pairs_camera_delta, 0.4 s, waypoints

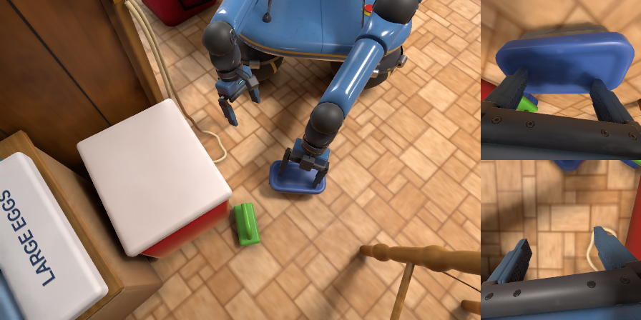R 12 -147 810, 27 60 75, -63 70 -33, 94. L 173 50 826, -15 67 73, 93 35 -12, 94. Camera 857, 2 -39 -92

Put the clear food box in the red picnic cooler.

R: position x=+0 y=+0 z=+0 rotation rx=+0.1 ry=+0.0 rz=+0.0 | L: position x=+2 y=+2 z=+4 rotation rx=-0.1 ry=+5.5 rz=+13.2
